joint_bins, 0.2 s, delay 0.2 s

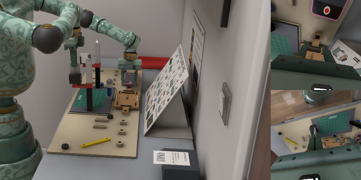R joints 89 33 -83 126 125 -118 132, 358 -101 227, 3 0 -100, 1 100 0, 2. L joints 72 20 -80 58 105 -87 -29, 577 126 57, 0 -20 -98, 100 0 0, 48. Torso joints 357. Base. Camera 656 -1549 741, -3 92 -39, 100 5 4

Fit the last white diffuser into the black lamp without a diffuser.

121 128 126 127 119 130 126 0 128 128 128 128 128 128 128 111 128 128 128 128
